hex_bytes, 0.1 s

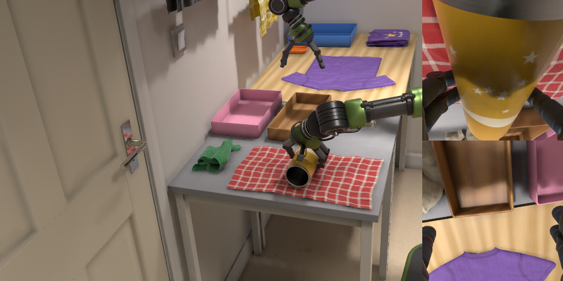R 263 668 1802, 1 100 0, -89 1 46, 126, tips 0 -75 146, 12 74 147, -12 74 147. L 195 788 1320, 6 90 44, -90 -15 41, 64, tips 0 41 145, 12 -40 147, -12 -40 147. Base. Camera 849, -5 47 88, 99 11 0

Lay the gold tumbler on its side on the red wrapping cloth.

8008008008008008000008008008008008008008008008008008008008008008009C4800800800800800800800800800800800800
